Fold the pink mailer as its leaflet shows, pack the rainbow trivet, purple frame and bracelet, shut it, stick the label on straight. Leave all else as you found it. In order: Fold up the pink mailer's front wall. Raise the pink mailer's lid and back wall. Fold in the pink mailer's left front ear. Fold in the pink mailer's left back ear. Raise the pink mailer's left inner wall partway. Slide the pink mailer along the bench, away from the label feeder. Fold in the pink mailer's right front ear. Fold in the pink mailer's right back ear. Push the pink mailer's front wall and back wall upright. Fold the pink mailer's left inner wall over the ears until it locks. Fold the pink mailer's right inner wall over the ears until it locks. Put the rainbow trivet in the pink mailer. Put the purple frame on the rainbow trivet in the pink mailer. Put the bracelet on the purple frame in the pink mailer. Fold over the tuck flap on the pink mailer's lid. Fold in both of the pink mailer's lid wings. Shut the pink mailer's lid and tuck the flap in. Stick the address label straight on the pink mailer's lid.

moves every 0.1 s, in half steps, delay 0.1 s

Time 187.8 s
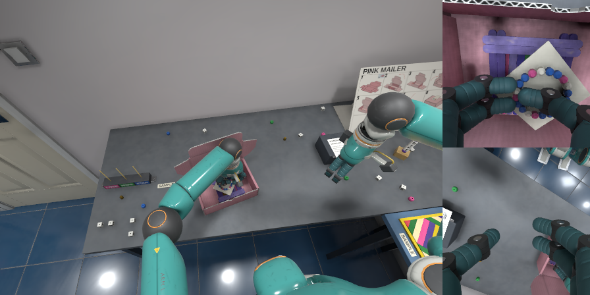C556 R576639322500600500424500435036t500473646i512526646m488526646e644611311 L500703345500600500406500465001t500510629i512492630m488492631e459634283

L501526498t500498499i500503499m500502499
L500514500t500499500i500501500m500501500
L500508500t500501500i500499500m500499500
L500504500t500502500i500498500m500498500
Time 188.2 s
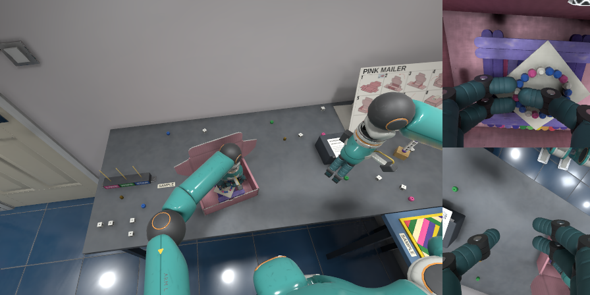C556 R576639322499600500424500435036t500473646i512526646m488526646e644611311 L500706345500600500406500465002t500511630i512492631m488492631e460636283

Lt500504500i500496500m500496500
Lt500505500i500495500m500495500
Lt500511502i500489500m500488500
Lt500511502i500488500m500487501
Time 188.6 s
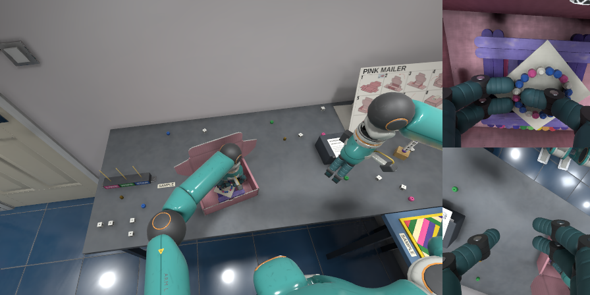C556 R576639322500600500424500435036t500473646i512526646m488526646e644611311 L501707345500600500406500465011t500515629i512487630m488488630e460636283

Lt500511502i500489501m500488501
Lt500508501i500496500m500495500
Li500501501m500499501
Lt500501501i500501501m500500501
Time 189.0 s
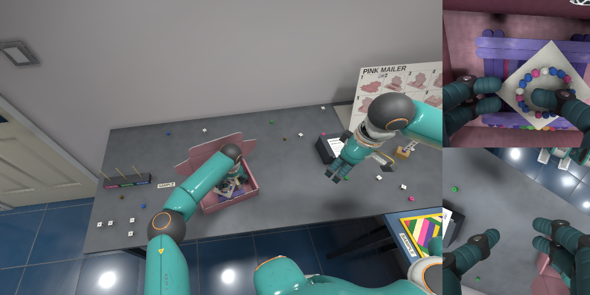C556 R576639322500600500424500435036t500473646i512526646m488526646e644611311 L501706345500600500406500465029t500524629i512479630m488478630e460636283

L498498499t500495500i500501500m500500501
L498492499t500492499i500501499m500501500
L498462499t500491498i500503498m500503499
L500422500
